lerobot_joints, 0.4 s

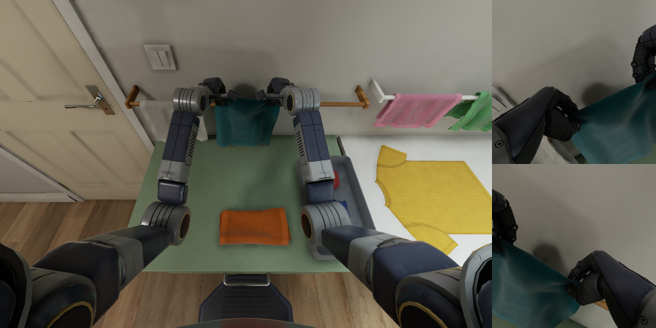R joints -8 41 -1 73 3 -53 10, 709 -85 1092, 39 21 -90, 92 0 39, 5, tips 16 37 123, 21 56 125, 4 58 125, -13 58 121, -28 55 109. L joints -8 41 -2 73 3 -53 11, 708 83 1092, 39 -20 -90, -92 0 -40, 5, tips 16 -38 123, 21 -58 124, 5 -59 125, -12 -58 121, -27 -56 109. Torso joints 708. Base. Head 0 55. Camera 107 0 1559, 57 0 -82, 0 -100 0
{"right_j1.pos": -8.1, "right_j2.pos": 41.1, "right_j3.pos": -0.8, "right_j4.pos": 73.4, "right_j5.pos": 3.0, "right_j6.pos": -53.0, "right_j7.pos": 10.1, "right_grip.pos": 5, "right_thumb_x.pos": 15.7, "right_thumb_y.pos": 37.0, "right_thumb_z.pos": 123.2, "right_index_x.pos": 21.2, "right_index_y.pos": 55.6, "right_index_z.pos": 125.2, "right_middle_x.pos": 3.8, "right_middle_y.pos": 57.6, "right_middle_z.pos": 125.2, "right_ring_x.pos": -12.6, "right_ring_y.pos": 57.8, "right_ring_z.pos": 121.1, "right_little_x.pos": -27.5, "right_little_y.pos": 54.8, "right_little_z.pos": 109.1, "left_j1.pos": -7.7, "left_j2.pos": 41.1, "left_j3.pos": -2.1, "left_j4.pos": 73.5, "left_j5.pos": 2.6, "left_j6.pos": -53.0, "left_j7.pos": 11.0, "left_grip.pos": 6, "left_thumb_x.pos": 15.7, "left_thumb_y.pos": -38.0, "left_thumb_z.pos": 122.7, "left_index_x.pos": 21.2, "left_index_y.pos": -58.1, "left_index_z.pos": 124.5, "left_middle_x.pos": 4.5, "left_middle_y.pos": -58.5, "left_middle_z.pos": 125.0, "left_ring_x.pos": -12.3, "left_ring_y.pos": -58.4, "left_ring_z.pos": 121.1, "left_little_x.pos": -27.4, "left_little_y.pos": -56.4, "left_little_z.pos": 109.3, "t1.pos": 708.4, "forward.pos": 0.0, "left.pos": 0.0, "turn_left.pos": 0.0, "pan.pos": 0.0, "tilt.pos": 55.0}

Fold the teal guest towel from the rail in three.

{"right_j1.pos": -8.1, "right_j2.pos": 41.3, "right_j3.pos": -0.8, "right_j4.pos": 74.0, "right_j5.pos": 2.9, "right_j6.pos": -53.8, "right_j7.pos": 10.2, "right_grip.pos": 0, "right_thumb_x.pos": 15.8, "right_thumb_y.pos": 43.1, "right_thumb_z.pos": 121.1, "right_index_x.pos": 20.7, "right_index_y.pos": 51.2, "right_index_z.pos": 123.0, "right_middle_x.pos": 4.0, "right_middle_y.pos": 54.2, "right_middle_z.pos": 123.7, "right_ring_x.pos": -12.6, "right_ring_y.pos": 56.9, "right_ring_z.pos": 120.7, "right_little_x.pos": -27.7, "right_little_y.pos": 54.6, "right_little_z.pos": 109.5, "left_j1.pos": -7.7, "left_j2.pos": 41.2, "left_j3.pos": -2.1, "left_j4.pos": 74.0, "left_j5.pos": 2.5, "left_j6.pos": -53.6, "left_j7.pos": 11.1, "left_grip.pos": 0, "left_thumb_x.pos": 16.1, "left_thumb_y.pos": -42.5, "left_thumb_z.pos": 121.5, "left_index_x.pos": 20.4, "left_index_y.pos": -55.1, "left_index_z.pos": 124.2, "left_middle_x.pos": 4.6, "left_middle_y.pos": -57.2, "left_middle_z.pos": 124.5, "left_ring_x.pos": -12.2, "left_ring_y.pos": -57.8, "left_ring_z.pos": 120.9, "left_little_x.pos": -27.6, "left_little_y.pos": -57.1, "left_little_z.pos": 109.3, "t1.pos": 708.5, "forward.pos": -0.2, "left.pos": 0.0, "turn_left.pos": 0.0, "pan.pos": 0.0, "tilt.pos": 55.0}
